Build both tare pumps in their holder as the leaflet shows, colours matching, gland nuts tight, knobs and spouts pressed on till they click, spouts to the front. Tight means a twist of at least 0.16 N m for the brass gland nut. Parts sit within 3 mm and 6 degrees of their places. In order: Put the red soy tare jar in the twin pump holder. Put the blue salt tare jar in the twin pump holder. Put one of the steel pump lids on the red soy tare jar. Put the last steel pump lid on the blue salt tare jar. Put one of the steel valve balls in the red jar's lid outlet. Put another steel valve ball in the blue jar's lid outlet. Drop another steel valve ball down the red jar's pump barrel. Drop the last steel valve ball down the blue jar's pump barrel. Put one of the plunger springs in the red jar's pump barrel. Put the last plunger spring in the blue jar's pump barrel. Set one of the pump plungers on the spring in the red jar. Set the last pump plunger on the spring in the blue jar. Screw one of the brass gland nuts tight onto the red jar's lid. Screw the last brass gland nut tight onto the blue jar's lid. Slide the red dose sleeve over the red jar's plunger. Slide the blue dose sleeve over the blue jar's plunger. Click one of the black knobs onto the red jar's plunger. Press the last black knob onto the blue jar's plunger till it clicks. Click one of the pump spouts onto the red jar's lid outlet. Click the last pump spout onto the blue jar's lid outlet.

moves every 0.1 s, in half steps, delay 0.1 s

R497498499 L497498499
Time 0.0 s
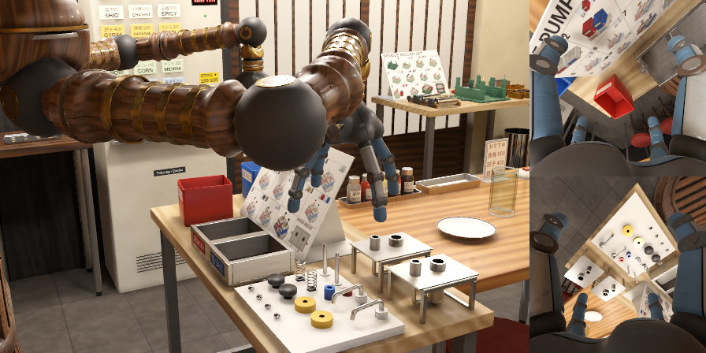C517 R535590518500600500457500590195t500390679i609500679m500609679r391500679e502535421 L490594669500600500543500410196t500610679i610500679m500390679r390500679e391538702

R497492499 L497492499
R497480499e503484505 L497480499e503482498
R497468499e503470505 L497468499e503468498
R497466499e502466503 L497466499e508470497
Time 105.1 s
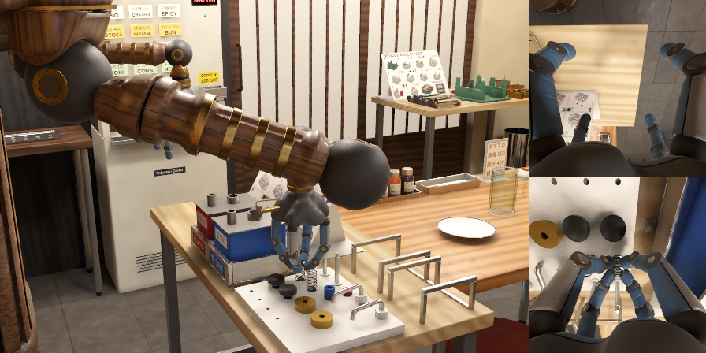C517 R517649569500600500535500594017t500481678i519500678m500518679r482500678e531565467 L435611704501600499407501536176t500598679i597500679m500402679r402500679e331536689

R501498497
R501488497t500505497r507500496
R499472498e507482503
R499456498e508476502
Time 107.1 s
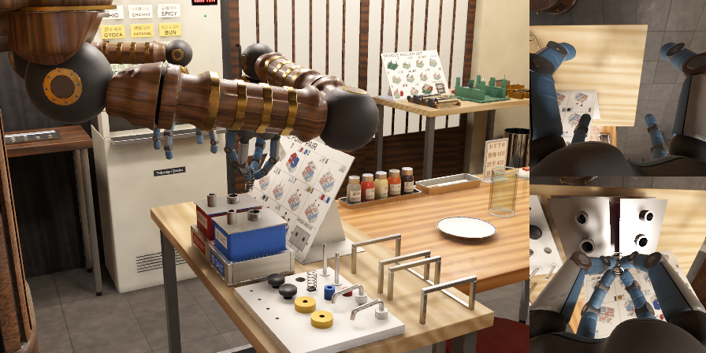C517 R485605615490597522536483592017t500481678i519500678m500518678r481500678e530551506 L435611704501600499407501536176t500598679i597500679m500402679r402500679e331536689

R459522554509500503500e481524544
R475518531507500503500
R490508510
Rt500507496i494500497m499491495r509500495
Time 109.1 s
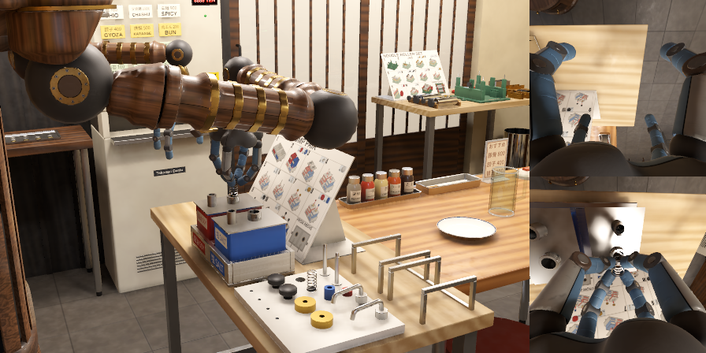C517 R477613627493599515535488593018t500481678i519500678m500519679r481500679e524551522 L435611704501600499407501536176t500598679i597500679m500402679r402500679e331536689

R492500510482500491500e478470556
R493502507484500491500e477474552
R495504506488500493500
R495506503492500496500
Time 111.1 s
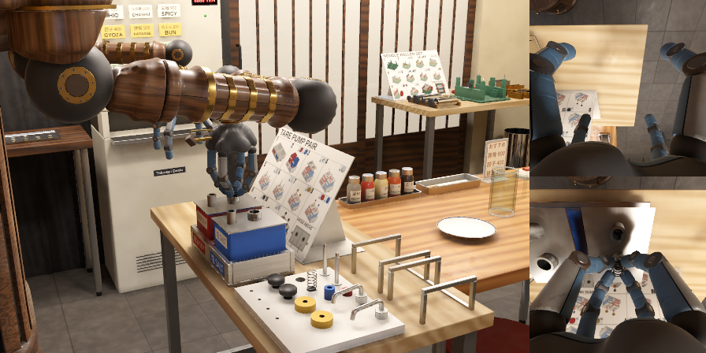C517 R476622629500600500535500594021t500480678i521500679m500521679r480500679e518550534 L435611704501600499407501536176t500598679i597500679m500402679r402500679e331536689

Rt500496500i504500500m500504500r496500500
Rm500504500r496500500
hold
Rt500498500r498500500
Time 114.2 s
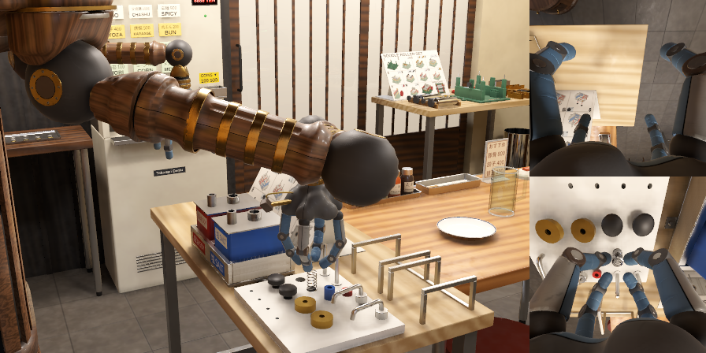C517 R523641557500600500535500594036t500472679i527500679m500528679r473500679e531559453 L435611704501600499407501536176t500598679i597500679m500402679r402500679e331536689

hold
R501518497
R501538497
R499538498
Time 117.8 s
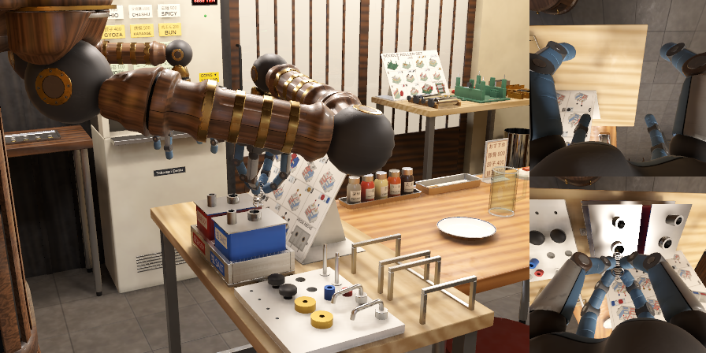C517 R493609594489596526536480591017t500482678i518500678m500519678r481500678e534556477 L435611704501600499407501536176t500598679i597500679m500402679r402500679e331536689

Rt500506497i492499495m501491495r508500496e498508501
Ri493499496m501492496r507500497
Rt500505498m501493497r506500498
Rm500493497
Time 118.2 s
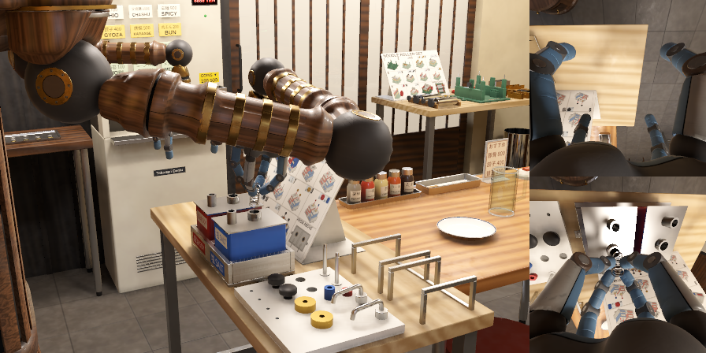C517 R492609594488596527536479591018t500481679i519499677m500519678r481500679e533557477 L435611704501600499407501536176t500598679i597500679m500402679r402500679e331536689

R499504498i493500497r506499497
R499508498
R499510496
R499508496
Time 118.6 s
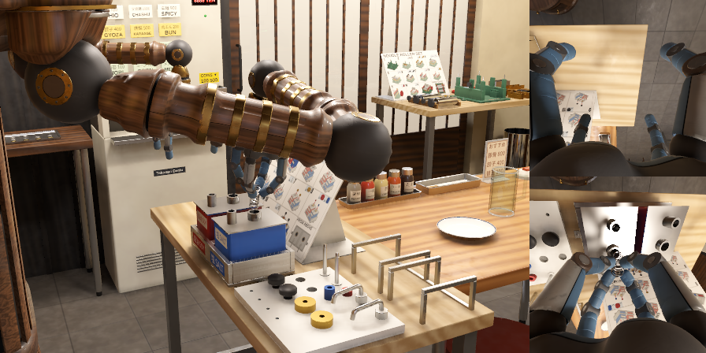C517 R492611594488596527536479591018t500481679i519500678m500519679r481499679e533558477 L435611704501600499407501536176t500598679i597500679m500402679r402500679e331536689

R498508497
R499508496
R501506494
R501502494
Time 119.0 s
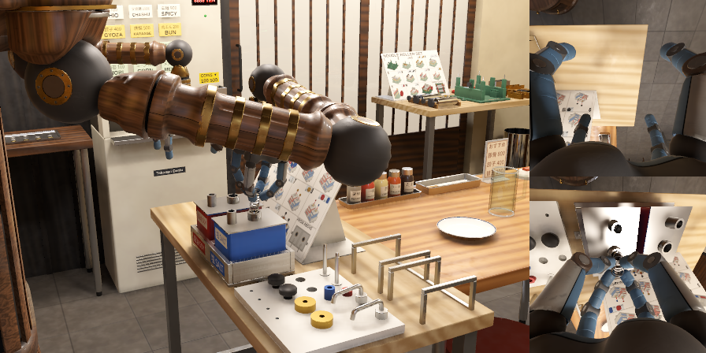C517 R492613594488596527536479591018t500481679i519500678m500519679r481499679e533559477 L435611704501600499407501536176t500598679i597500679m500402679r402500679e331536689

R499500496494500499500
R497498499487500495500
R495498506482498491500
R493500512480500492500
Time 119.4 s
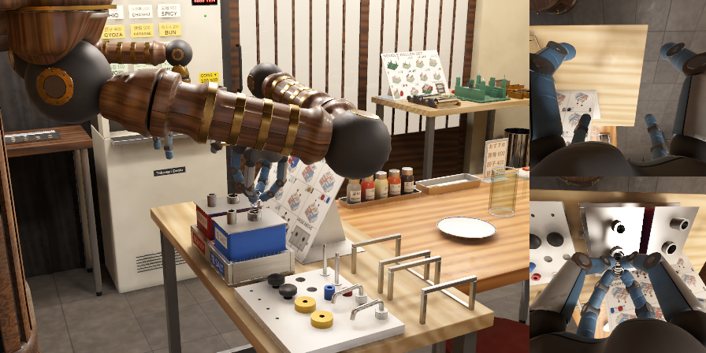C517 R492613594492598519535485592018t500481679i519500678m500519679r481499679e534555483 L435611704501600499407501536176t500598679i597500679m500402679r402500679e331536689

R493500512482500491500
R494500509482500491500e497466567
R493502507483500492500e495472561
R495504506486500493500e495480549
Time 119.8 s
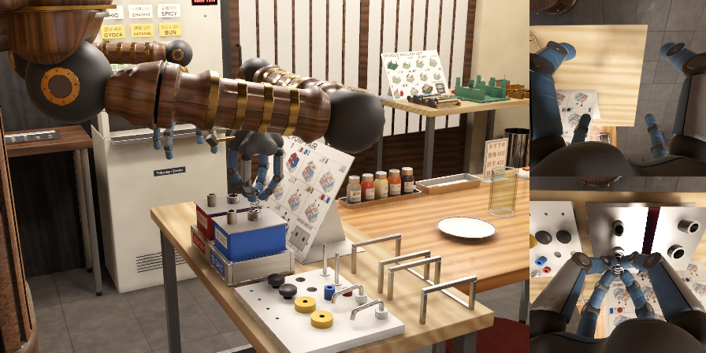C517 R491614596498600505535496594018t500481679i519500678m500519679r481499679e533548497 L435611704501600499407501536176t500598679i597500679m500402679r402500679e331536689

R496506505489500495500t500506497i492499496r506500497
R497508502
R499510498
R498510497
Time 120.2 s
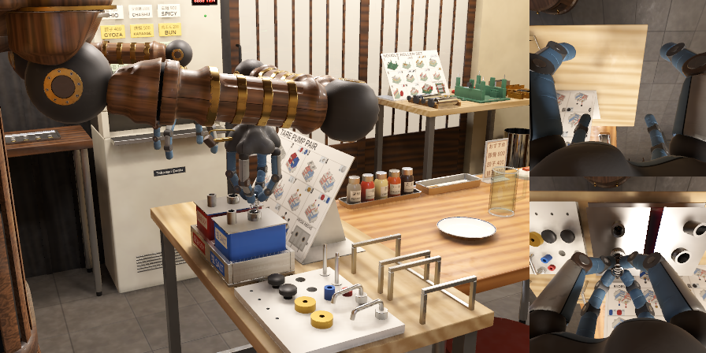C517 R491616597500600500535500594018t500481679i519499678m500519679r481500679e532547501 L435611704501600499407501536176t500598679i597500679m500402679r402500679e331536689

R498510497
R498510497
R499510498
R499508498
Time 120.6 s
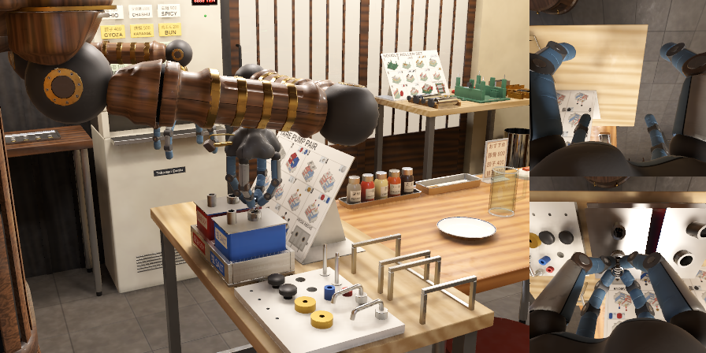C517 R490618597500600500535500594018t500481679i519499678m500519679r481500679e532549501 L435611704501600499407501536176t500598679i597500679m500402679r402500679e331536689

R499508498
R499510498
R498510497
R498510497m501494497
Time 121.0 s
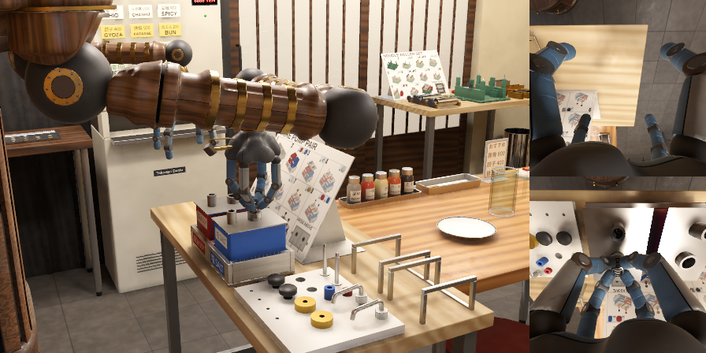C517 R490621597500600500535500594018t500481679i519499678m500519679r481500679e532550501 L435611704501600499407501536176t500598679i597500679m500402679r402500679e331536689

R501506497t500503499i496500499m500497499r503500499
R501502497t500499500i501500500m499500500r499500500
Rm500501500
Rt500498500i502500500m500502500r498500500
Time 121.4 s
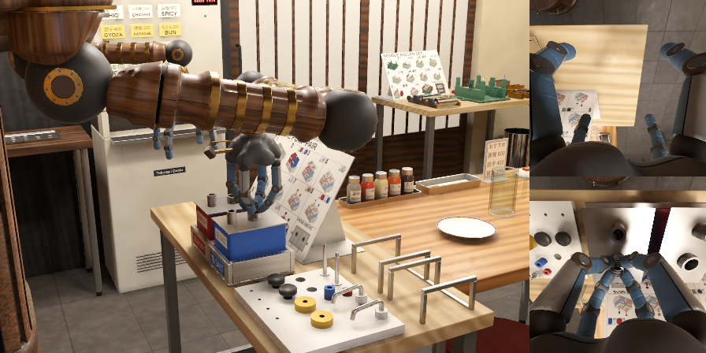C517 R490622597500600500535500594020t500480679i520499678m500520679r479500679e532551501 L435611704501600499407501536176t500598679i597500679m500402679r402500679e331536689

Rt500498500i502500500m500502500r498500500
Rt500497500i503500500m500503500r497500500
Rt500495500i504500500m500504500r496500500
hold
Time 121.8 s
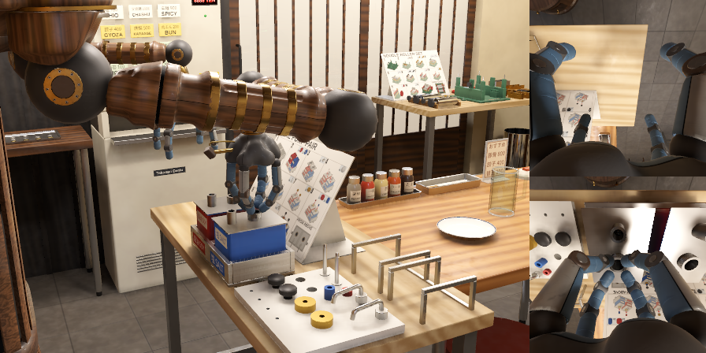C517 R490622597500600500535500594027t500476679i523499678m500523679r477500679e532551501 L435611704501600499407501536176t500598679i597500679m500402679r402500679e331536689

hold
Ri502500501
Rm500501500
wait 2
R507476493t500504500i496501500m500496500r503500500
R520456487t500504498i495501498m500495498r504500498e508472487
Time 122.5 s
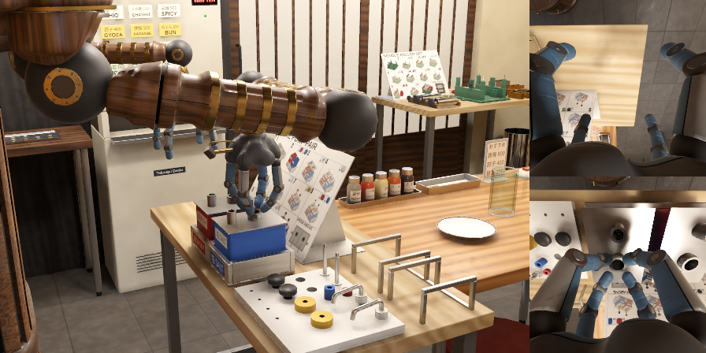C517 R491622597500600500535500594032t500474679i526499679m500525679r475500679e532550501 L435611704501600499407501536176t500598679i597500679m500402679r402500679e331536689

R549464472t500503500i497500500m500498500r502500500e511474466
R573484458t500503499i497500499m500497499r503500499e512486443
R584504453t500505498i494500497m500494497r506500497e509500436
R587520453t500501500i499500500m500499500r501500500e506506438
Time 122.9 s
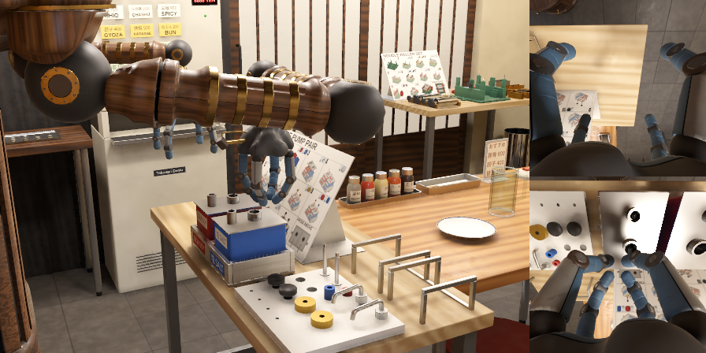C517 R503616591500600500535500594023t500479678i521500678m500521678r478500678e535547489 L435611704501600499407502536176t500598679i597500679m500402679r402500679e331536689

R585530454t500498501i502500501m500502501e503508445
R581536455
R577544457
R570550460
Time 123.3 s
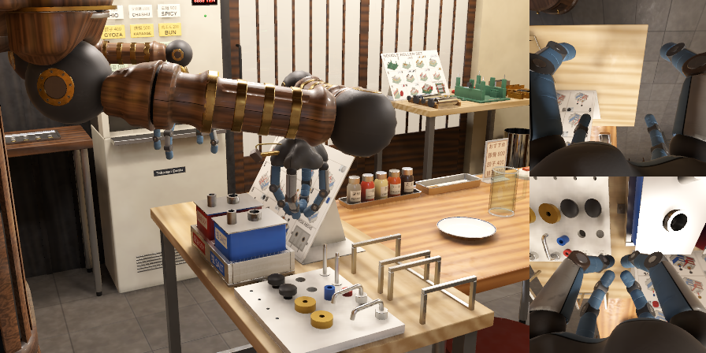C517 R521623581499600500535500594023t500478679i521500678m500521678r479500678e535550476 L435611704501600499407501536176t500598679i597500679m500402679r402500679e331536689

R552550470
R533544480e497514488
R514526488e499504498
Re499502503
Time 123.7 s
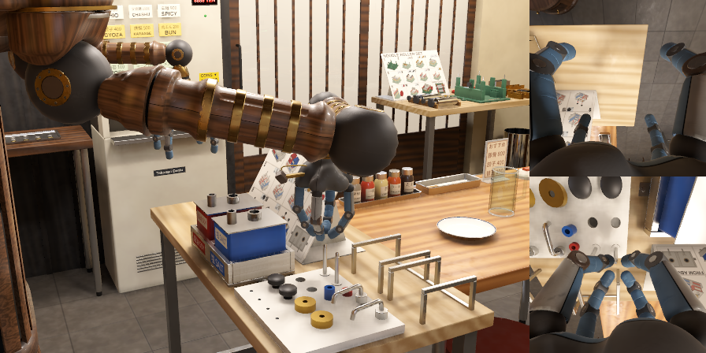C517 R532633576499600500535501594024t500478679i522500678m500522678r479500678e534553472 L435611704501600499407501536176t500598679i597500679m500402679r402500679e331536688

R499498498
R499498498
R499504498
R499526498
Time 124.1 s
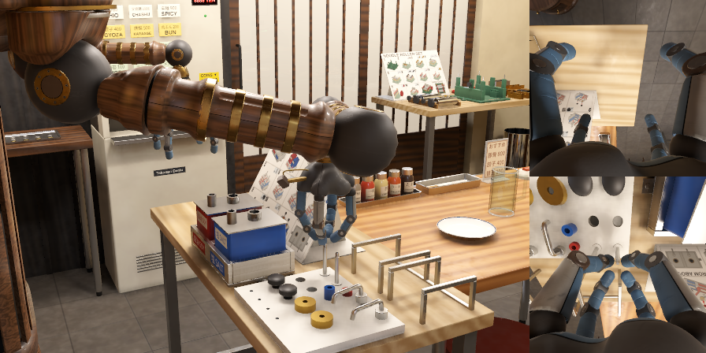C517 R532634576500600500535500594024t500478679i522500678m500522678r479500678e534554472 L435611704501600499407501536176t500598679i597500679m500402679r402500679e331536689

R499552498
R499564498
R499562498
R499546498e495520506
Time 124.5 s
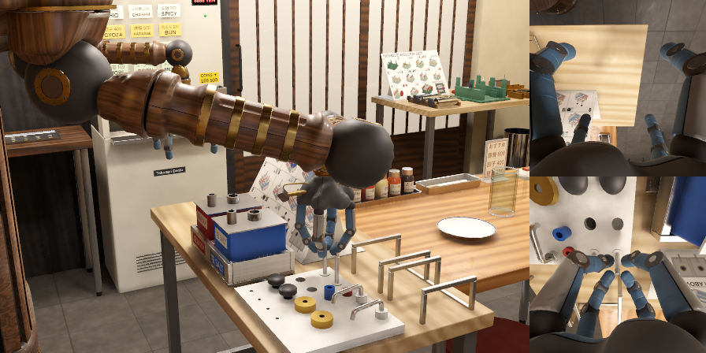C517 R532645576499600500535500594024t500478679i522500679m500522678r479500678e532561473 L435611704501600499407501536176t500598679i597500679m500402679r402500679e331536689

R498528497
R501512497
hold
hold
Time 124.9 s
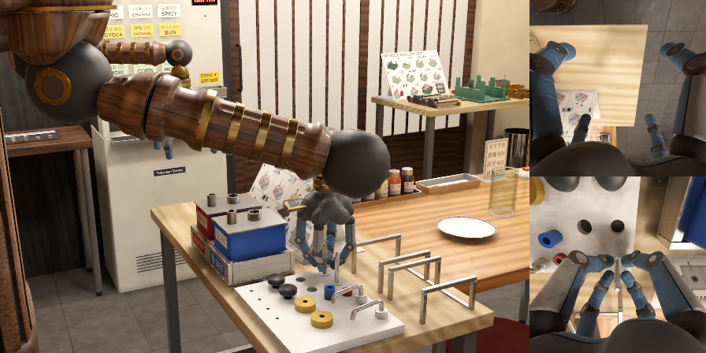C517 R532651576500600500535500594024t500478679i522500679m500522678r479500678e532563473 L435611704501600499407501536176t500598679i597500679m500402679r402500679e331536688

Rt500503500i498500500m500498500r501500500
Rt500505500i496500500m500496500r504500500
Rt500505500
Rt500505500i495500500m500496500r504500500
R498498497t500505500i495500500m500496500r504500500
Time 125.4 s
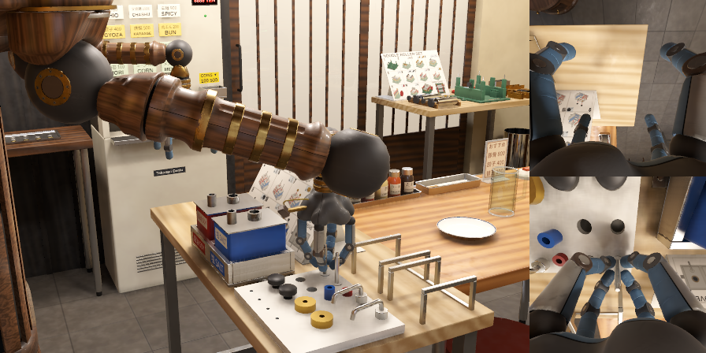C517 R532651576500600500535500594016t500483679i518500679m500518679r482500678e532563473 L435611704501600499407501536176t500598679i597500679m500402679r402500679e331536689

Rt500505500i495500500m500496500r504500500
Rt500505500i495500500m500495500r504500500
Rt500505500i495500500m500495500r504500500
Rt500500499i497500500m501500500r505500500
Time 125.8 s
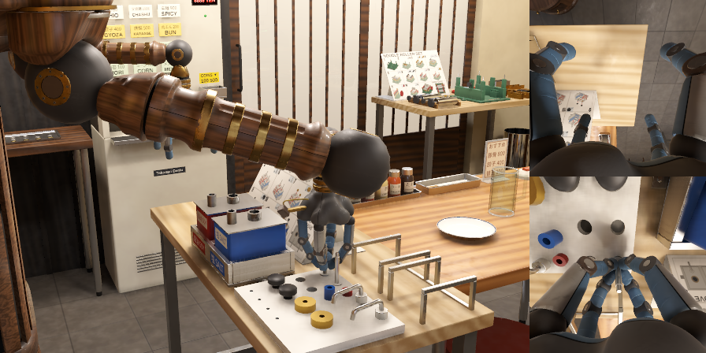C517 R532651576500600500535500594007t500488680i514500679m500515679r486500679e532563473 L435611704501600499407501536176t500598679i597500679m500402679r402500679e331536689

Rt500504497i495500497m500495497r504500498
Rt500510494i487500492m500487492r512500493
Rt500516491i479500486m500479487r519500487
Rt500516491i477500485m500477486r521500486
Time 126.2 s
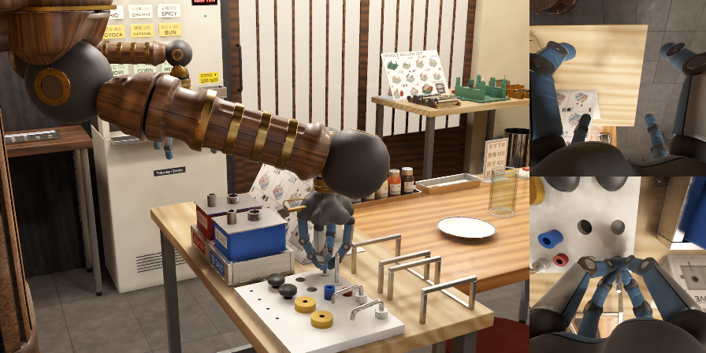C517 R532651576500600500535500594004t500489679i512500679m500514679r488500679e532563473 L435611704501600499407501536176t500598679i597500679m500402679r402500679e331536689

R499498498
hold
hold
R499494498
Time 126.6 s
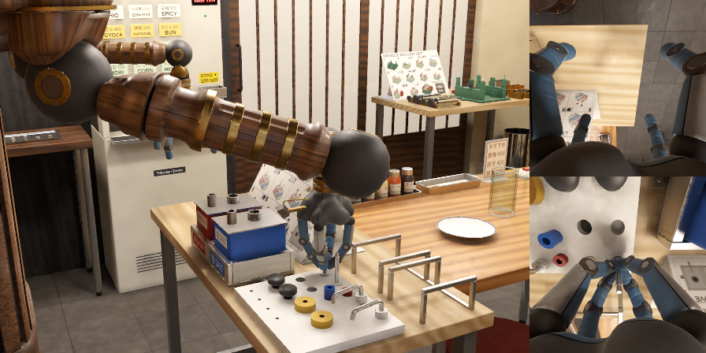C517 R532651576500600500535500594003t500490679i512500679m500513679r488500678e532563473 L435611704501600499407501536176t500598679i597500679m500402679r402500679e331536689

R499480498
R499462498
R499446498502500499500
R496434501503500501500e508470494
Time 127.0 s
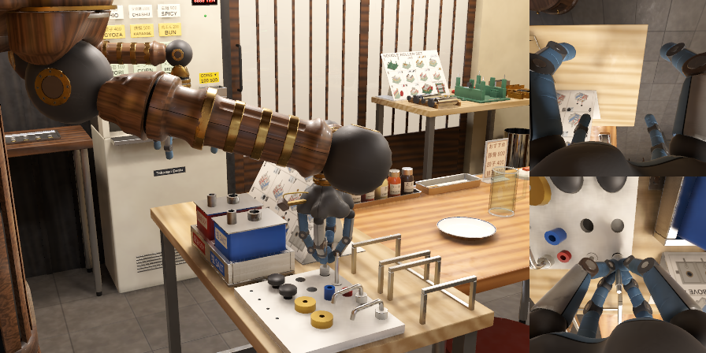C517 R532644576500600500535500594003t500490679i512500679m500513679r488500678e533560472 L435611704501600499407501536176t500598679i597500679m500402679r402500679e331536689

R488418508505500504500e509464499
R480406516508500504500e509462506
R466406528508500504500e508464516
R452416540507500503500e507472532
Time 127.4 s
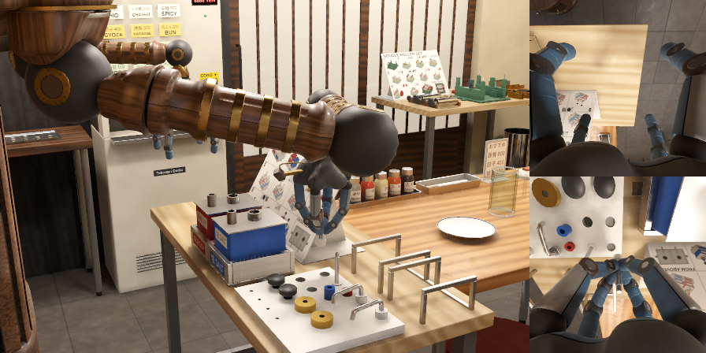C517 R527625580498600506535496594003t500490679i512500679m500513679r488500678e535551472 L435611704501600499407501536176t500598679i597500679m500402679r402500679e331536689

R443430551507500503500e504480545
R436444558508500504500e501488555
R429456563508500504500e498494562
R424468563508500504500e496498565
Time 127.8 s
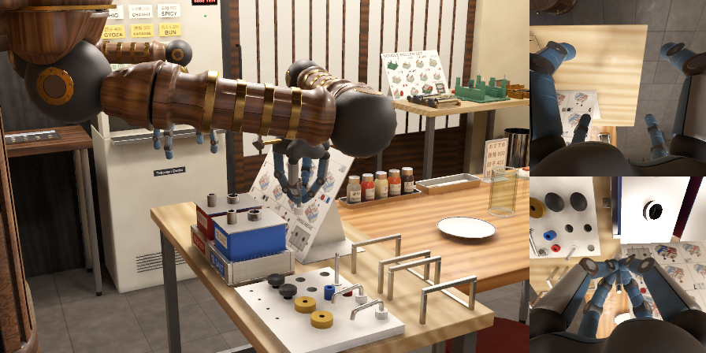C517 R513612593496599511535492593003t500490679i512500679m500513679r488500678e535548483 L435611704501600499407501536176t500598679i597500679m500402679r402500679e331536689

R422478567508500504500e492504571
R423484569508500504500e489506573
R422492570509500503500e486508572
R421498568509500503500e483512572
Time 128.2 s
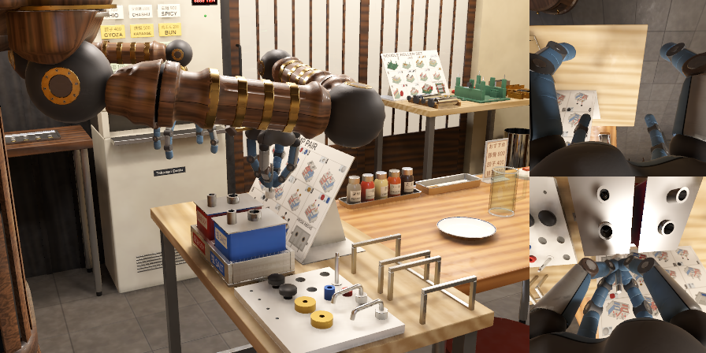C517 R496609609493598516536488593003t500490679i512500679m500513679r488500678e533548499 L435611704501600499407501536176t500598679i597500679m500402679r402500679e331536689

R422504567509500503500e479516572
R424506566509500503500e477516569
R436508555507498503500e477516559
R450510541507498503500e481514544
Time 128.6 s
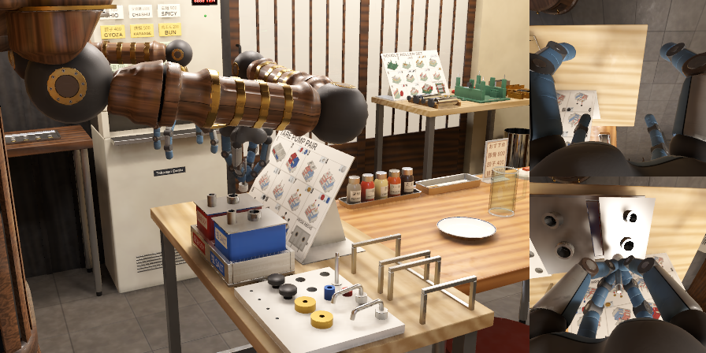C517 R480610624491597520535484592003t500490679i512500679m500513679r488500678e528551514 L435611704501600499407501536176t500598679i597500679m500402679r402500679e331536689

R473506521
R491500504
hold
Ri478499486r521501486
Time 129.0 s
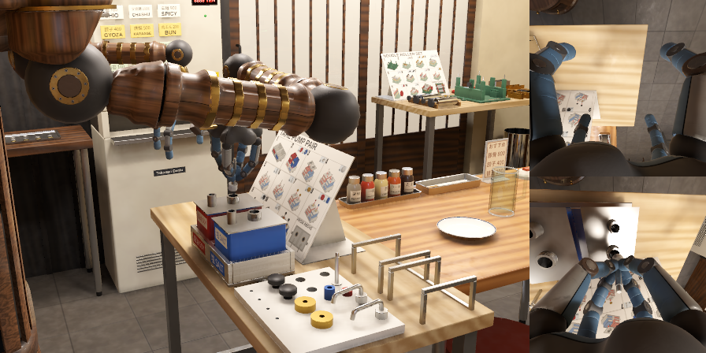C517 R477611627490597522535482592003t500490679i512500679m500513679r488500678e527552516 L435611704501600499407501536176t500598679i597500679m500402679r402500679e331536689

hold
hold
R499500496
R499504496
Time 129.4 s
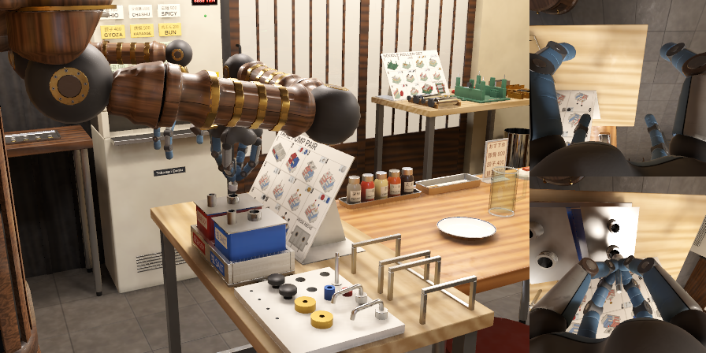C517 R477611627490597523535482592003t500490679i512500679m500513679r488500678e527552516 L435611704501600499407501536176t500598679i597500679m500402679r402500679e331536689

R499508496
R499510496
R499510496
R498508497
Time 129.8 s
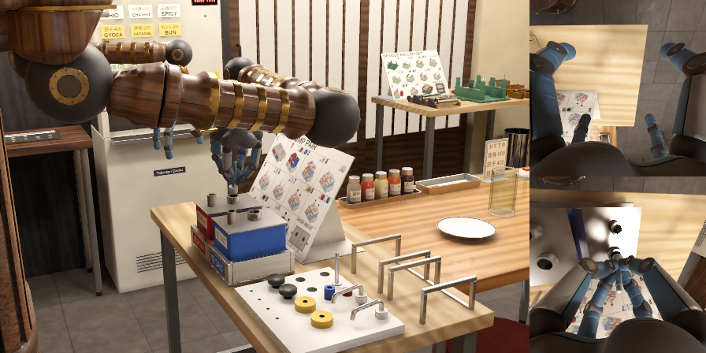C517 R477614627490597523535482592003t500490679i512500679m500513679r488500678e527553516 L435611704501600499407501536176t500598679i597500679m500402679r402500679e331536689

R498506497
R499504496
R501500494497500499500
R499498498492500496500
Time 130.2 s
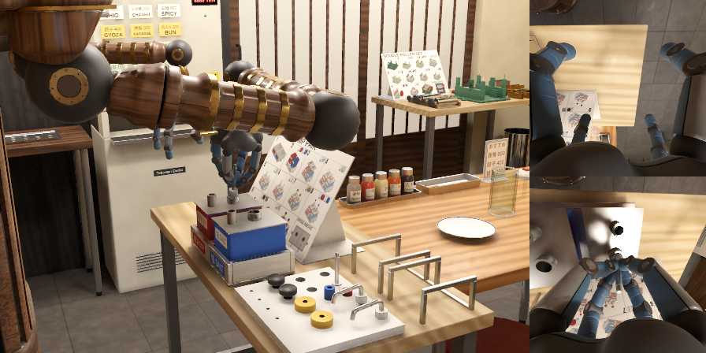C517 R477615626490597522535483592003t500490679i512500679m500513679r488500678e527554516 L435611704501600499407501536176t500598679i597500679m500402679r402500679e331536689

R497498502486500493500
R495500506482500491500
R496500508482500491500
R493500507482500491500
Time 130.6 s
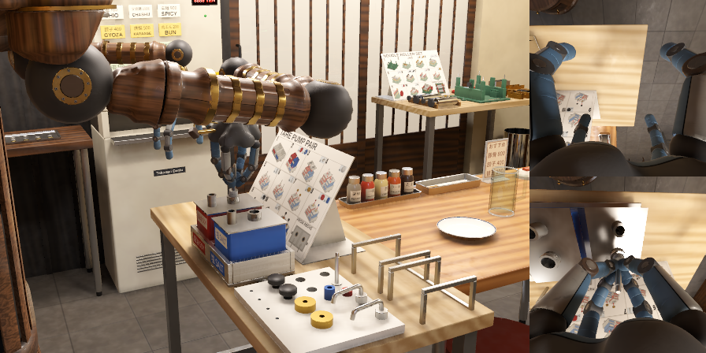C517 R476615628496599510535492594003t500490679i512500679m500513679r488500678e523549526 L435611704501600499407501536176t500598679i597500679m500402679r402500679e331536689

R495502506483502492500t500514492i478500486m501477486
R496504505488502493500
R497506502492500496500
R499506498e493496512
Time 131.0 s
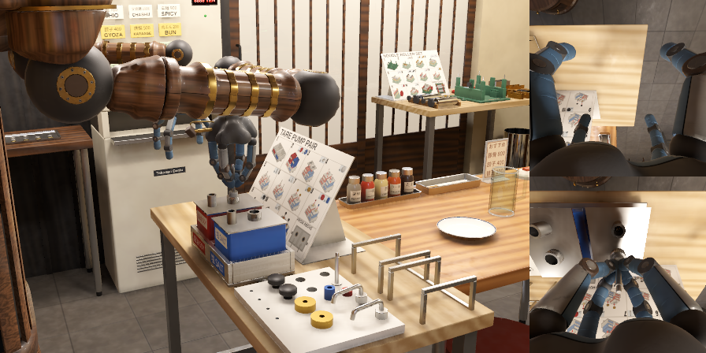C517 R476617629500600500535500594003t500490679i512500679m500513679r488500678e519547534 L435611704501600499407501536176t500598679i597500679m500402679r402500679e331536689

R498508497e498498504
R498510497
R499510498
R499508498
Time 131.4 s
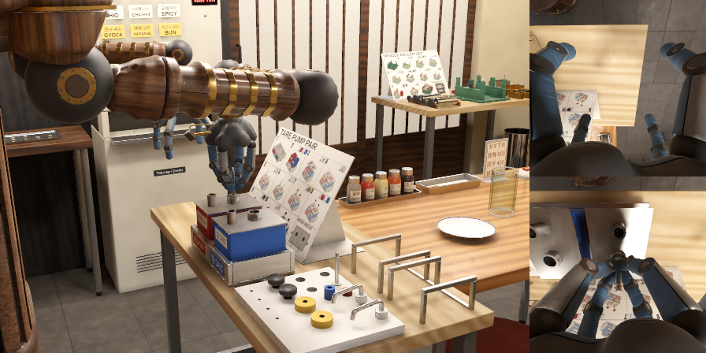C517 R476619629500600499535500594003t500490679i512500679m500513679r488500678e519547534 L435611704501600499407501536176t500598679i597500679m500402679r402500679e331536689

R498508497
R498510497
R501510497t500509495i485500491m500485491r514500491
Rt500502499i496500498m500496498r503500498
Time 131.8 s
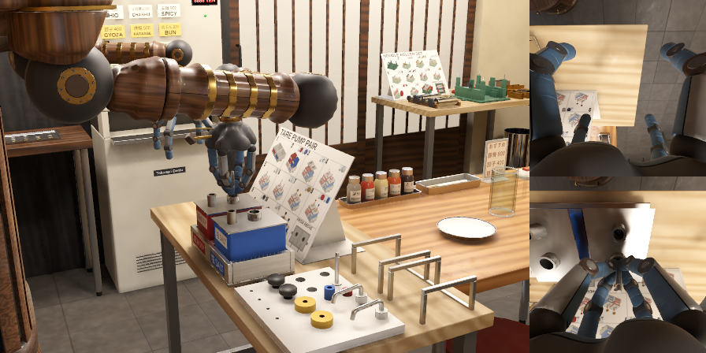C517 R476622629500600499535500594003t500490679i512500679m500513679r488500678e519548534 L435611704501600499407501536176t500598679i597500679m500402679r402500679e331536689

Rt500499500i501500500m500501500r499500500
Rt500499500i501500500m500501500r499500500
Rt500498499i502500499m500502499r499500499
Rt500498499i502500499m500502499r498500499
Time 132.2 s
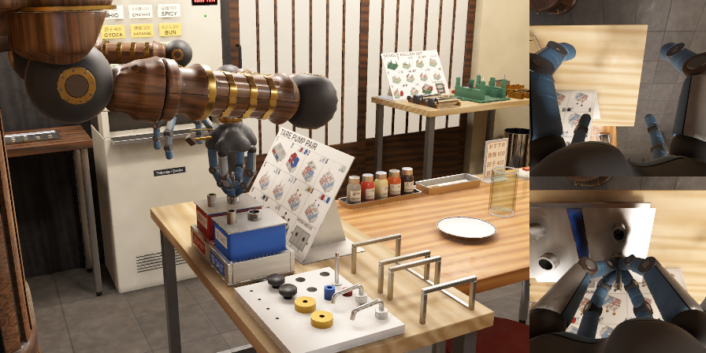C517 R476622629500600500535500594008t500487679i514500679m500515679r486500679e519548534 L435611704501600499407501536176t500598679i597500679m500402679r402500679e331536689

R498498497t500492500i507500500m500507500r493500500
Rt500492500i507500500r492500500
Ri505500500m500504500r495500501
Rt500498500m500501500
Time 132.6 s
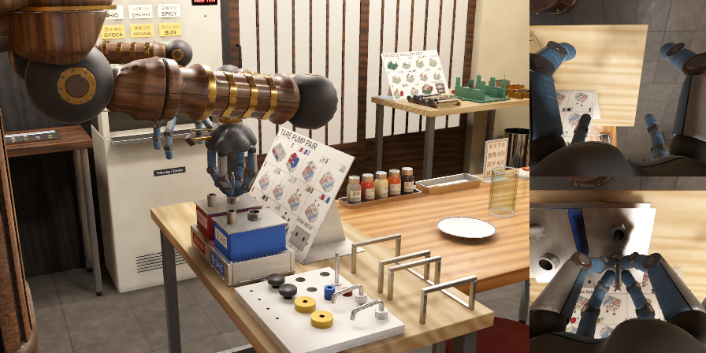C517 R476622629500600500535500594022t500479679i520500678m500521679r479500678e519548534 L435611704501600499407501536176t500598679i597500679m500402679r402500679e331536689

hold
hold
R499468498
R499434498t500499500i501500500r499500500e504466502
R499412496e505450504
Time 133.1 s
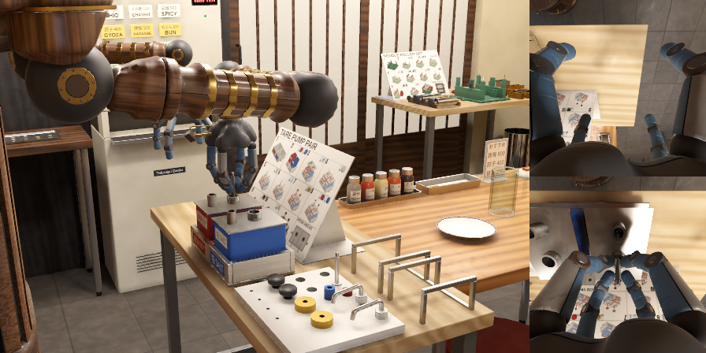C517 R476615629500600500535500594022t500479679i521500678m500521679r479500679e519545534 L435611704501600499407501536176t500598679i597500679m500402679r402500679e331536689

R504408492500500500500
R521430474
R541462450
R560492432e534500433
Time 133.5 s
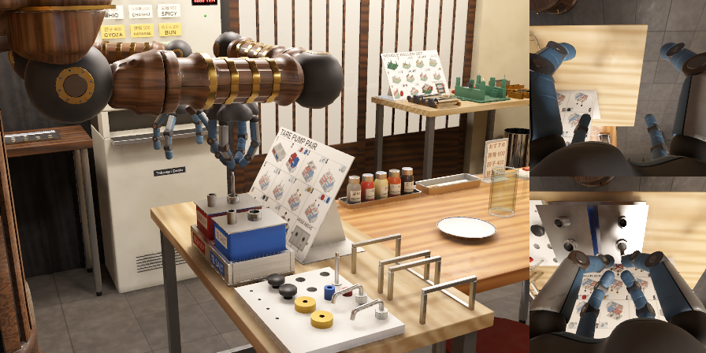C517 R480600624501600500535500594023t500478679i522500678m500521679r478500679e523538528 L435611704501600499407502536176t500598679i597500679m500402679r402500679e331536689

R569512424e537506419
R571526423e534516414
R567532423e527520419
R563536426e523522417
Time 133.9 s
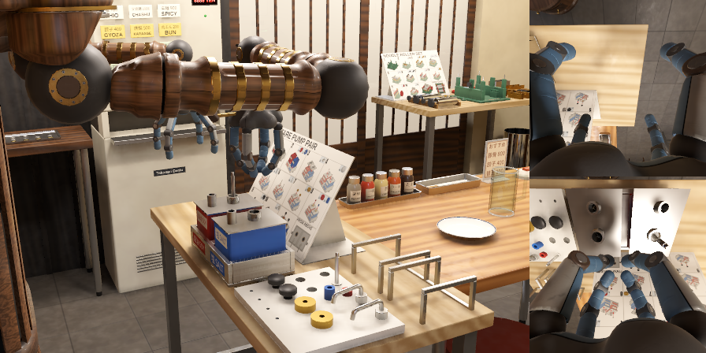C517 R496605607500600500535499594023t500478679i522500678m500521679r478500679e531540509 L435611704501600499407501536176t500598679i597500679m500402679r402500679e331536689

R564538427e518522420
R567538428e514524421
R566540426e509526421
R563544426500500500500e507522421
